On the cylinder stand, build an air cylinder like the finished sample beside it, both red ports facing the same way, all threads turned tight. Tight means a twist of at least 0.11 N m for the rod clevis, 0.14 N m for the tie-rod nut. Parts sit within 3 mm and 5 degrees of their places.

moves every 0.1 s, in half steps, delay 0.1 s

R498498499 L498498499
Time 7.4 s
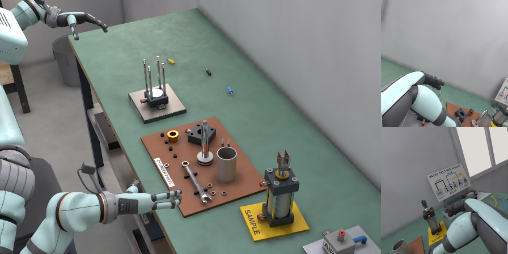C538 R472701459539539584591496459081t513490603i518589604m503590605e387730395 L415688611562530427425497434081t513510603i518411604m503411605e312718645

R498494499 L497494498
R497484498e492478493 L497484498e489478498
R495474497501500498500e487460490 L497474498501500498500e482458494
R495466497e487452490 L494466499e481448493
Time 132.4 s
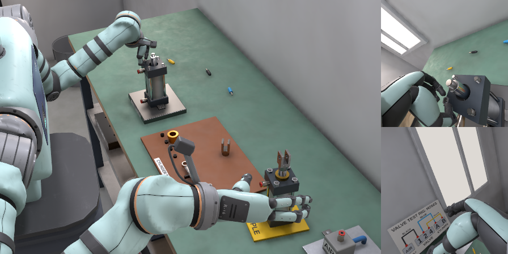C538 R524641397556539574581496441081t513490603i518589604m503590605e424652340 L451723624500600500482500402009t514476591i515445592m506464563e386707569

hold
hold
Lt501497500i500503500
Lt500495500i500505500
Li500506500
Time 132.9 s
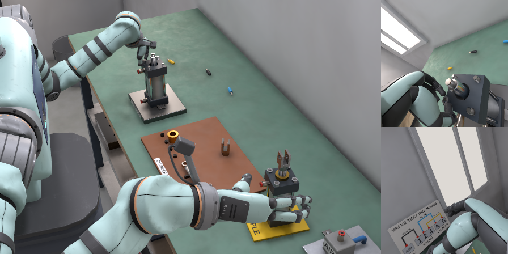C538 R524641397556539574581496441081t513490603i518589604m503590605e424652340 L451723624500600500482500402009t514476591i515445592m506464563e386707569

Lt500499500i501506500
Lt500502499
L499498502t501500498i501502498m500500499
Lt501497498i501504497m500500498
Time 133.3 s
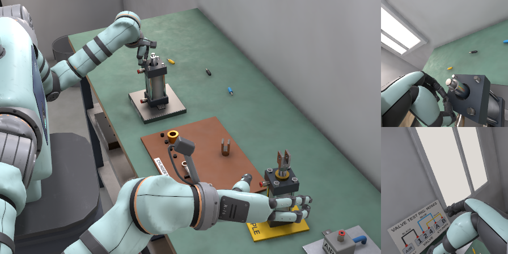C538 R524641397556539574581496441081t513490603i518589604m503590605e424652340 L451723624500600500482500402005t514475591i515451593m506464563e386707569

Lt501494497i501505496m500500497
Lm500500497
Lt501494498i501506497m500500497
Lm500500497
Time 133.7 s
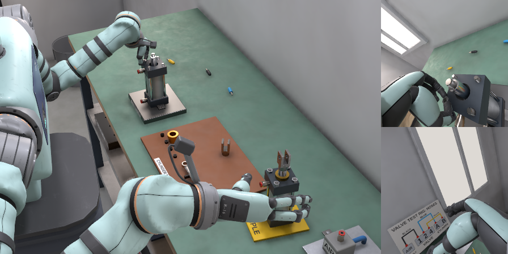C538 R524641397556539574581496441081t513490603i518589604m503590605e424652340 L451723624500600500482500402004t515474590i516451592m506464560e386707569

hold
Lm500500497
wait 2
Lm500500498
hold
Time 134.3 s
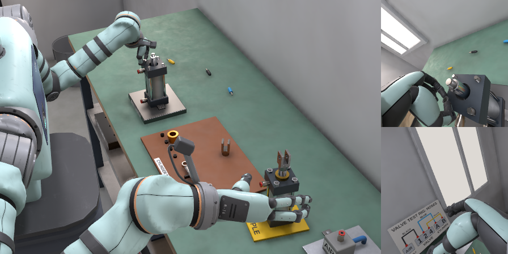C538 R524641397556539574581496441081t513490603i518589604m503590605e424652340 L451723624500600500482500402003t515473590i516451592m506464555e386707569

hold
Li501507496m500499499
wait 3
Lt500497499i500505497m500499499
Lt500499500i500504498m500499500
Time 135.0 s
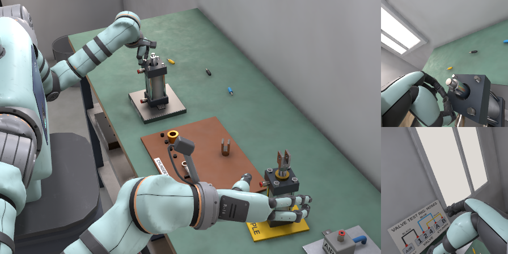C538 R524641397556539574581496441081t513490603i518589604m503590605e424652340 L451723624500600500482500402004t515473590i516451592m506463553e386707569

Lm500500501
Lm500501502
Lt501493497i501506497m500500501
Lt500499499i500499499
Lt500503500i500495500m500500501
hold
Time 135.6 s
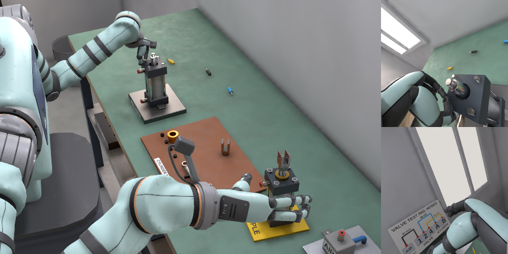C538 R524641397556539574581496441081t513490603i518589604m503590605e424652340 L451723624500600500482500402004t515473590i515451592m506463554e386707569

Lt501503500m500500502
Lm500500502
hold
Lt501499500i500502500
Lt500495499i500506499m500500501
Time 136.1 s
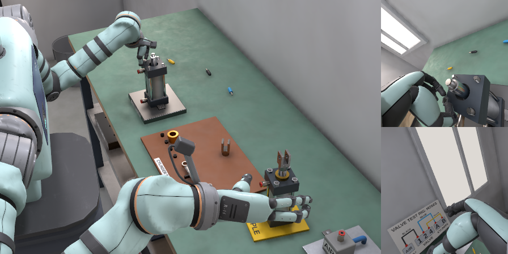C538 R524641397556539574581496441081t513490603i518589604m503590605e424652340 L451723624500600500482500402010t516477590i515446592m506463557e386707569

Lt500491498i501510497
Lt500490498i501510497m500500501
Lt498493498
Li502508497
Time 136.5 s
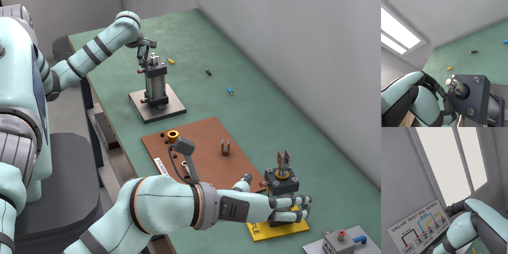C538 R524641397556539574581496441081t513490603i518589604m503590605e424652340 L451723624500600500482500402004t516473590i515450592m506463558e386707569

Lt498493497i502508496
Lt498493497m500500501
Lt498492497i502509496
Lt497492497
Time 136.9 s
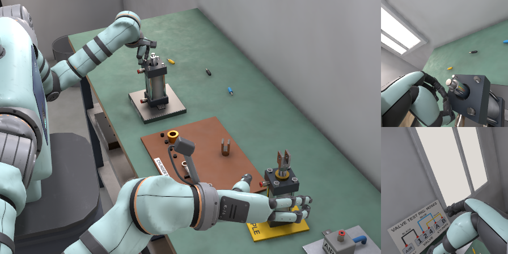C538 R524641397556539574581496441081t513490603i518589604m503590605e424652340 L451723624500600500482500402003t514472590i516451592m506463558e386707569

Lt498491497i502509496
hold
Lt500491497i499509495
Lt496501500i502499499
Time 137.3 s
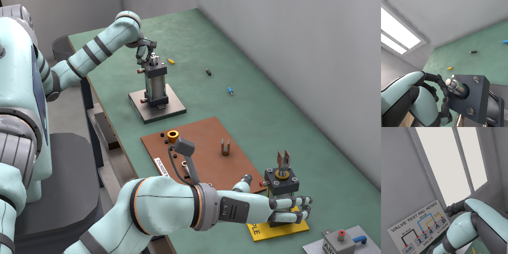C538 R524641397556539574581496441081t513490603i518589604m503590605e424652340 L451723624500600500482500402000t509471590i522453592m506463559e386707569

Lt495503500i503497500
Lt497504500i502495500
Lt502504500i499495500
Lt507503500i494495500
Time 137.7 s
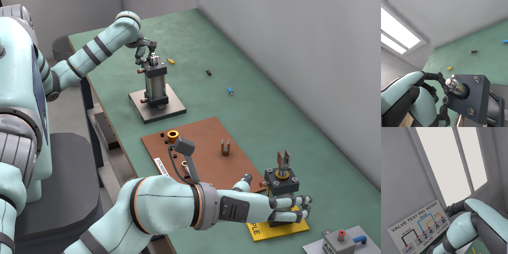C538 R524641397556539574581496441081t513490603i518589604m503590605e424652340 L451723624500600500482500402003t505473590i524451592m506463559e386707569

Lt510503500i491497500
Lt509501500
Lt505498499i496503499
Lt502493498i500508498
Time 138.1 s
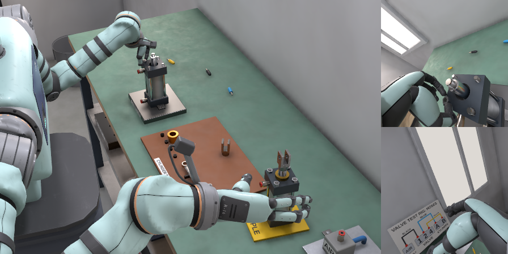C538 R524641397556539574581496441081t513490603i518589604m503590605e424652340 L451723624500600500482500402009t514476590i516446592m506463559e386707569

Lt500491498i501511497
Lt498492498
hold
Li502508497
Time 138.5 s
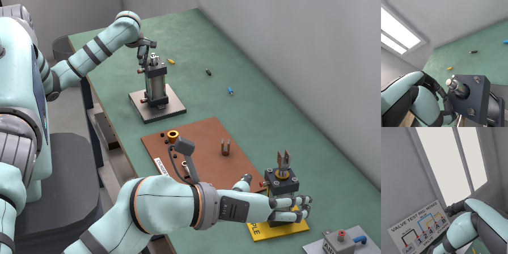C538 R524641397556539574581496441081t513490603i518589604m503590605e424652340 L451723624500600500482500402003t515473590i515451592m506463559e386707569

Lt498493497i502508496
Lt498492497i503508496
Lt498492497i502508496
Lt498491497i502509496
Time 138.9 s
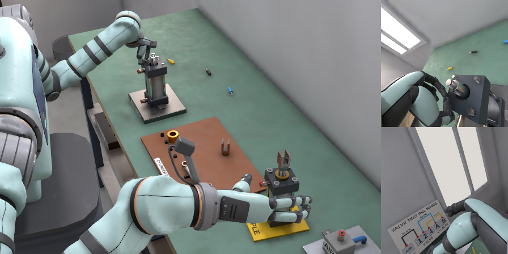C538 R524641397556539574581496441081t513490603i518589604m503590605e424652340 L451723624500600500482500402002t513472590i518451592m506463559e386707569

hold
Lt499491497
Lt497500500i501500500
Lt496503500i502496500
